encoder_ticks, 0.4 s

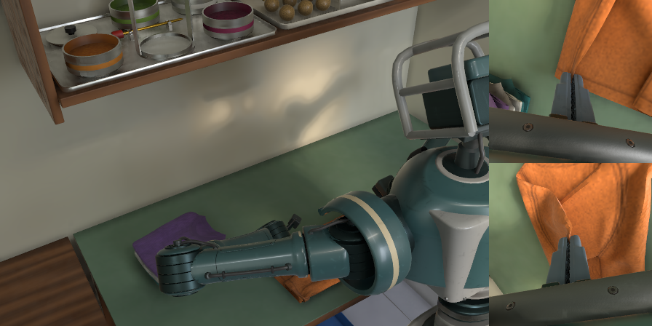R joints 89 35 -120 140 -138 82 25, 325 -122 78, 42 0 -91, -91 0 -42, 2. L joints 78 62 -116 130 -153 53 7, 391 198 37, 49 -18 -85, -87 -12 -48, 2. Torso joints 408. Base. Camera -451 717 1075, 70 -39 -59, -51 -86 -4
3059,2449,685,3642,473,2976,2327,2,2934,2753,728,3531,309,2652,2129,2,408,0,0,2048

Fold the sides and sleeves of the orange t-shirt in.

2985,2416,627,3646,332,3023,2400,0,2847,2774,768,3539,191,2642,2165,3,408,0,0,2048
